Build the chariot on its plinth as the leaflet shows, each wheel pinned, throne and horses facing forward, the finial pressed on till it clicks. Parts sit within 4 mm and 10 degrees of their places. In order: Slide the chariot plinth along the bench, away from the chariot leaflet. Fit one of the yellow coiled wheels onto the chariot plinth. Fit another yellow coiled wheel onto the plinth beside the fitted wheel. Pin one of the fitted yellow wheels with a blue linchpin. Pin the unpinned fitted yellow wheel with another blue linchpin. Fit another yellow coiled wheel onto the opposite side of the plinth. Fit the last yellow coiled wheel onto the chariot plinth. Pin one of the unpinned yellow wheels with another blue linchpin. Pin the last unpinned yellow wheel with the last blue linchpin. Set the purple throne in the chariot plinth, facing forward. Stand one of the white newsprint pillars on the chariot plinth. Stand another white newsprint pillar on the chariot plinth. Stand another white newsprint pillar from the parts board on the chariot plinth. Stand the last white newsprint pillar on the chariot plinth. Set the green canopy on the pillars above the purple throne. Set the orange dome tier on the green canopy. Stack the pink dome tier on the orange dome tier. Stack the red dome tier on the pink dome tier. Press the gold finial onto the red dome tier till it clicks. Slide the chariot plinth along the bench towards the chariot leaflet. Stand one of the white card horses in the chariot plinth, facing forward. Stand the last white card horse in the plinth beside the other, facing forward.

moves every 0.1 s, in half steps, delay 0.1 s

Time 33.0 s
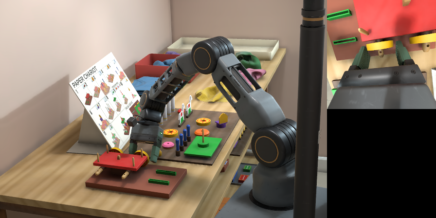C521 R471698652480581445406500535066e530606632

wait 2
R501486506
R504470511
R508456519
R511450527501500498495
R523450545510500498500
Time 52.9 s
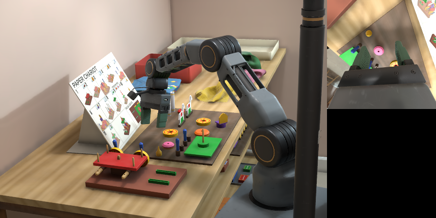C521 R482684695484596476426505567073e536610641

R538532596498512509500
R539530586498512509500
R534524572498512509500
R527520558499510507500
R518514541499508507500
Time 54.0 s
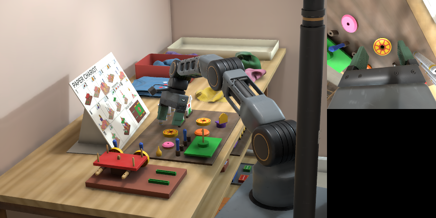C521 R493693720472593476435500576074e541628657

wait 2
R498514499
R500528497499498502500
R500538497
R500540500500500500500
R500534500
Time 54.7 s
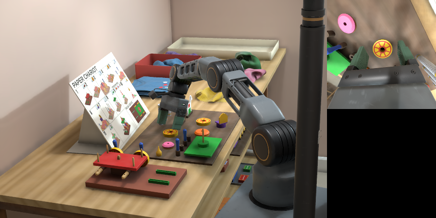C521 R493699720471592475434500576074e541631658

R500526500
R500512500
R500504500
hold
R500500500500500500478
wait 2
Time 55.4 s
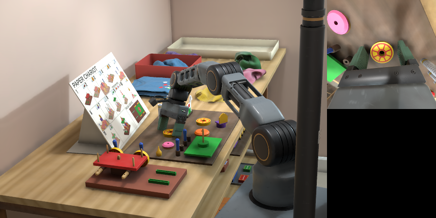C521 R493703720472593475435500576074e541632658

hold
hold
hold
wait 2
R500488500500500500495
R500474500
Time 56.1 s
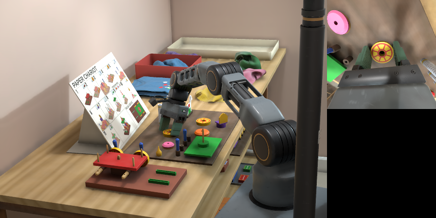C521 R493703720472593475435500576055e541632658

R497466497502498494500
R491464492504496488500
R474466479509492479500
R456466462513490472500
R438466447512488469500
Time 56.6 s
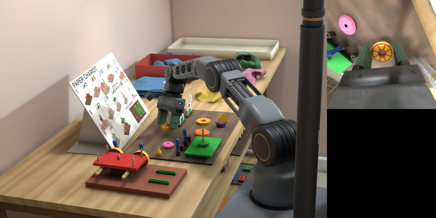C521 R489695717483596479432504573054e536627653

R427464438514488470500
R425464434516488471500
R426462429519488474500
R429462426519488477500
R434462423521488478500
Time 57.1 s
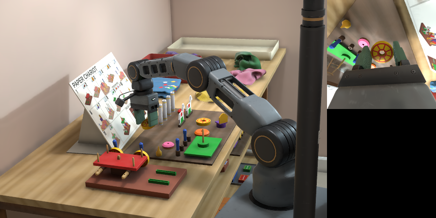C521 R470685700511599494426512567054e522622640

R438462421522488479500
R441460418524488481500
R442460416526488480500
R446464415528488482500
R450468410528488484500
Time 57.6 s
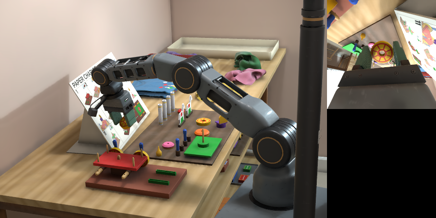C521 R454675678528594518422512561054e512618624

R452474407527488486500
R455482404529486487500
R456490402529486487500
R460498400529486487500
R463508400530486488500
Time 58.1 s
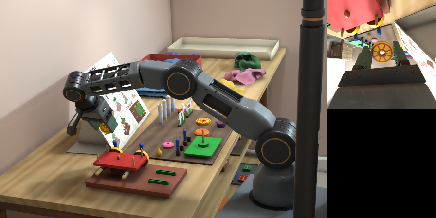C521 R442669652535581546416506554054e505617606

R470520401530486488500
R474532402529486490500
R478550410529486490500
R483564419530486488500
R490574440530488488500
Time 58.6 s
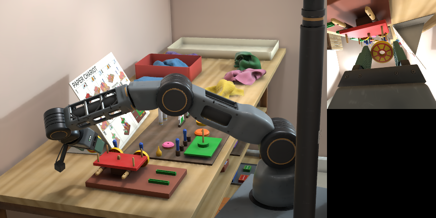C521 R435678626535561571410501543054e499626590

R495576462527490489500
R500566484523492491500
R504552498521494494500
R505534504514496496500
R503522505508498496500
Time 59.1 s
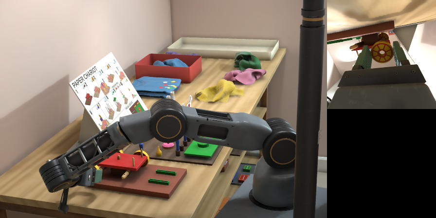C521 R435695620533540585407500536054e494638584

R500510503504498498500
hold
R500500500
hold
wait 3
R506500505
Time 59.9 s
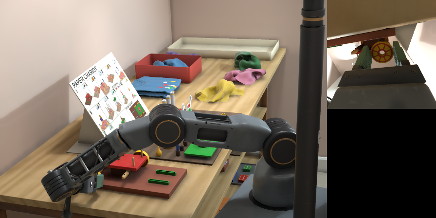C521 R435697620533538587406500535054e494640584

R511502509
R511502512
R507500511
R504500511
R504500511
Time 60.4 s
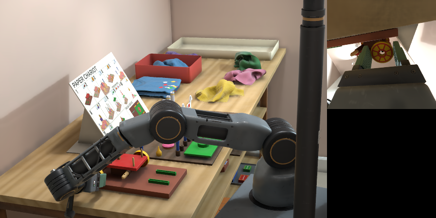C521 R437697622533538587406500535054e495637586

R506500512
R506500515
R508500519
R509500523
R509500523
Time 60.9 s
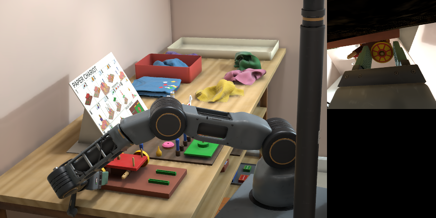C521 R438697627533538587406500535054e495635588

R509498520
R506498512
R502500504
hold
hold
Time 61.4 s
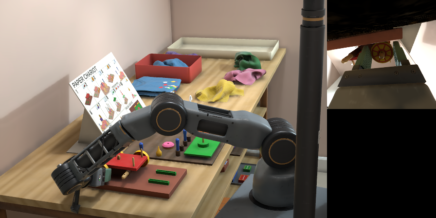C521 R440697630533538587406500535054e496633589

hold
R500500500500500500512
hold
hold
hold
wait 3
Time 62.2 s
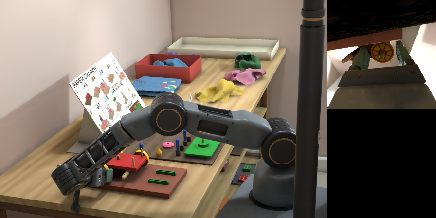C521 R440697630533538587406500535066e496633589

hold
hold
R496488489
R491476477
R488464467499500502500
